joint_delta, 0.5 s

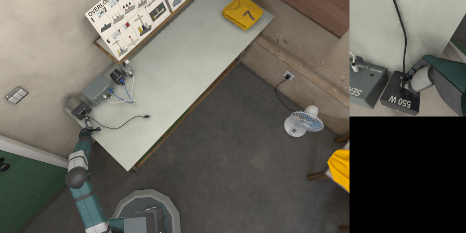R joints 74 59 86 -16 -172, 250 -718 45, 20 -98 -4, 11 6 -99, 0, tips 15 36 124, 16 58 125, 7 45 63. Torso joints 612. Base. Camera -287 -170 1583, -1 -31 -95, -100 8 -2

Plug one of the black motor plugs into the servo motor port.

R495510477510502499t504532485i506471484m500500500 B500500500
